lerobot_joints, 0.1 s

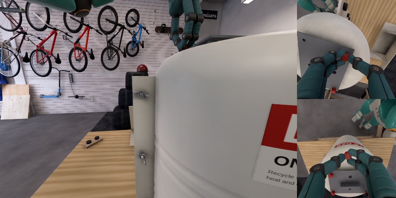R joints 127 54 -66 102 -56 104 126, 360 -66 1202, 0 1 -100, -73 68 1, 4, tips 0 -11 145, 12 12 146, -12 8 146. L joints 111 66 -64 94 112 -103 -64, 466 177 1153, 1 -11 -99, 53 84 -9, 4, tips 0 10 144, 12 -11 146, -12 -10 146. Torso joints 462. Base. Head 40 12. Camera 178 60 1063, 75 63 -21, 64 -77 0
{"right_j1.pos": 127.1, "right_j2.pos": 54.4, "right_j3.pos": -66.0, "right_j4.pos": 102.1, "right_j5.pos": -56.1, "right_j6.pos": 104.0, "right_j7.pos": 126.0, "right_grip.pos": 3, "right_thumb_x.pos": 0.0, "right_thumb_y.pos": -10.8, "right_thumb_z.pos": 144.9, "right_index_x.pos": 11.5, "right_index_y.pos": 11.6, "right_index_z.pos": 146.4, "right_middle_x.pos": -11.5, "right_middle_y.pos": 8.2, "right_middle_z.pos": 146.0, "left_j1.pos": 111.2, "left_j2.pos": 66.2, "left_j3.pos": -63.5, "left_j4.pos": 94.1, "left_j5.pos": 112.5, "left_j6.pos": -102.8, "left_j7.pos": -63.6, "left_grip.pos": 3, "left_thumb_x.pos": 0.0, "left_thumb_y.pos": 10.2, "left_thumb_z.pos": 144.1, "left_index_x.pos": 11.5, "left_index_y.pos": -11.0, "left_index_z.pos": 146.0, "left_middle_x.pos": -11.5, "left_middle_y.pos": -9.9, "left_middle_z.pos": 146.3, "t1.pos": 461.9, "forward.pos": 0.0, "left.pos": 0.0, "turn_left.pos": 0.0, "pan.pos": 40.0, "tilt.pos": 11.9}

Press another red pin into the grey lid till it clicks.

{"right_j1.pos": 127.2, "right_j2.pos": 54.4, "right_j3.pos": -66.0, "right_j4.pos": 102.1, "right_j5.pos": -56.1, "right_j6.pos": 104.0, "right_j7.pos": 126.0, "right_grip.pos": 0, "right_thumb_x.pos": 0.0, "right_thumb_y.pos": 9.9, "right_thumb_z.pos": 134.1, "right_index_x.pos": 11.5, "right_index_y.pos": -9.6, "right_index_z.pos": 136.3, "right_middle_x.pos": -11.5, "right_middle_y.pos": -2.1, "right_middle_z.pos": 141.7, "left_j1.pos": 110.8, "left_j2.pos": 66.3, "left_j3.pos": -63.6, "left_j4.pos": 94.6, "left_j5.pos": 112.3, "left_j6.pos": -102.4, "left_j7.pos": -63.5, "left_grip.pos": 0, "left_thumb_x.pos": 0.0, "left_thumb_y.pos": -17.1, "left_thumb_z.pos": 127.0, "left_index_x.pos": 11.5, "left_index_y.pos": 12.7, "left_index_z.pos": 133.7, "left_middle_x.pos": -11.5, "left_middle_y.pos": 13.3, "left_middle_z.pos": 134.1, "t1.pos": 461.9, "forward.pos": -0.1, "left.pos": -0.3, "turn_left.pos": 0.0, "pan.pos": 40.0, "tilt.pos": 11.9}
